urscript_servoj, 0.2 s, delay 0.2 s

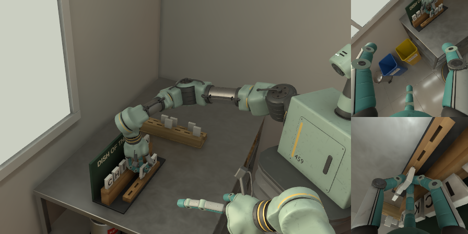R joints 62 61 -67 86 123 -123 117, 444 -454 80, -22 -3 -98, 60 -79 -11, 10, tips 0 -18 147, 10 6 146, -7 6 145. L joints 73 41 -44 119 -118 91 -107, 491 69 363, 30 -70 -64, -90 -44 5, 142, tips 0 82 147, 71 -41 147, -71 -41 147. Torso joints 451. Base. Camera 840 519 991, -40 -74 -54, -90 44 6
servoj([1.0795, 1.0686, -1.1622, 1.4959, 2.1474, -2.1537, 2.0472]) # right
rq_move(237) # right
set_thumb([0.000, -0.018, 0.147]) # right
set_index([0.010, 0.006, 0.146]) # right
set_middle([-0.007, 0.006, 0.145]) # right
servoj([1.2739, 0.7226, -0.7755, 2.0717, -2.0545, 1.5853, -1.8735]) # left
rq_move(0) # left
set_thumb([0.000, 0.082, 0.147]) # left
set_index([0.071, -0.041, 0.147]) # left
set_middle([-0.071, -0.041, 0.147]) # left
set_torso([0.451])
set_base([0.000, 0.000, 0.0000])

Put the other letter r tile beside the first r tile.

servoj([1.0923, 1.0406, -1.1971, 1.4677, 2.1478, -2.1907, 2.0764]) # right
rq_move(255) # right
set_thumb([0.000, -0.012, 0.144]) # right
set_index([0.008, 0.002, 0.144]) # right
set_middle([-0.006, 0.001, 0.143]) # right
servoj([1.2736, 0.7225, -0.7758, 2.0701, -2.0541, 1.5850, -1.8749]) # left
set_base([0.000, 0.000, -0.0001])
